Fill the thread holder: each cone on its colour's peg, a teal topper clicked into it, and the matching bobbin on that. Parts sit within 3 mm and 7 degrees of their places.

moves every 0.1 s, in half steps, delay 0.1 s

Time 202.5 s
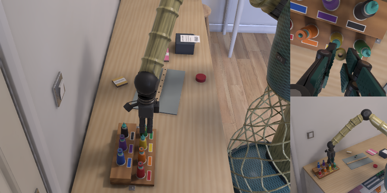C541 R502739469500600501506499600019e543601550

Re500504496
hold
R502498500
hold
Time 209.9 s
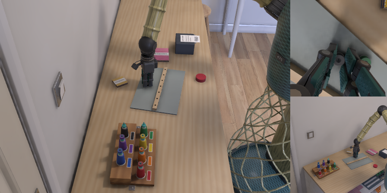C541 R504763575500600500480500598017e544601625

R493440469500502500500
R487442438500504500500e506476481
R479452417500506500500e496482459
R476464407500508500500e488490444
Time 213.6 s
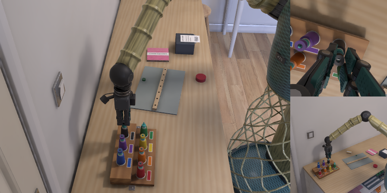C541 R480735479500600500506500600017e538607559

R500514502e496510500
R500510500
hold
hold
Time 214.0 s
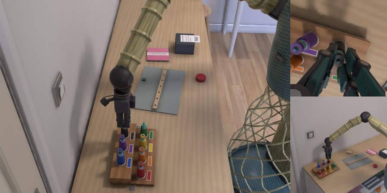C541 R479738479500600500506500600017e537609559

hold
R500500500500500500511
hold
hold
hold
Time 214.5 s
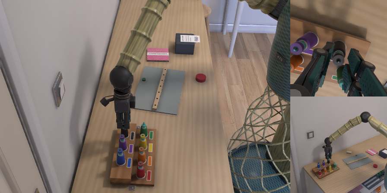C541 R479738479500600500506500600028e537609559

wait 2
R504476504
R504456515
R511462547
R517488584e504464569
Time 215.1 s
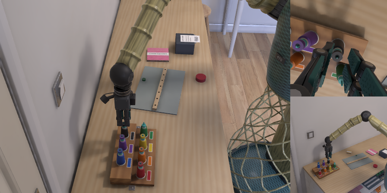C541 R480732481500600500506500600028e539603563

R519506605e503470581
R518516607e503476579
R521520605e504480573
R521520603e506482571
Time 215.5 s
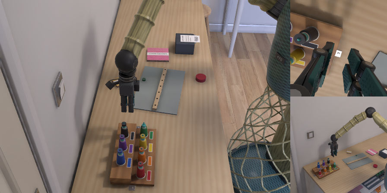C541 R483733501499600500506500600028e539599576

R520522605e506486569
R520524605e508488569
R520524605e508490569
R521522603e511492568
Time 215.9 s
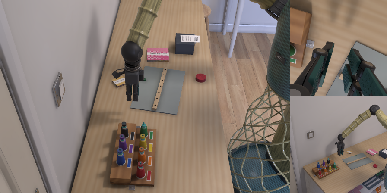C541 R488739526500600500506500600028e541595596

R519520603e513494568
R520522605e513496568
R520522605e515498566
R519522603e515500566
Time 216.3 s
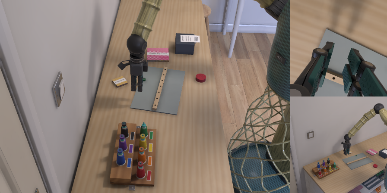C541 R492743546500600500506500600028e544594607

R521526603e515504566
R519524603e517504564
R519528599e516508558
R518528593e514510556
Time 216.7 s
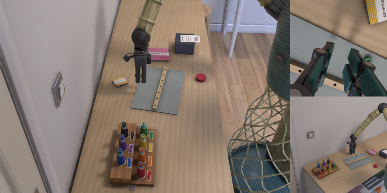C541 R496748569500600500506500600028e547594622

R514530572502500500500e507512541
R511528547e502514522
R506518523
hold
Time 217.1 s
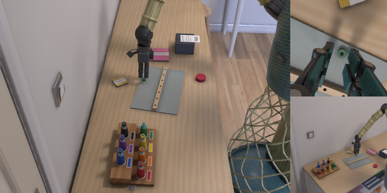C541 R500756585500600500506500600028e549598632

hold
hold
hold
hold
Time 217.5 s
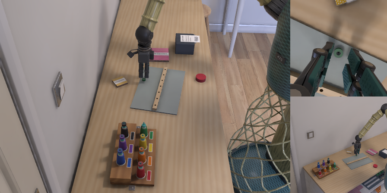C541 R500756586500600500506500600028e549597632

hold
hold
R500498496
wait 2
R502500500
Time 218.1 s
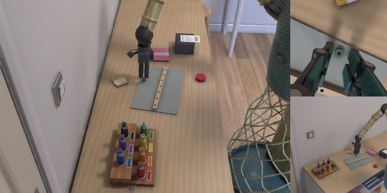C541 R500755585500600500506500600028e549597631

R502508500
R500520502
R500528502
R500530500
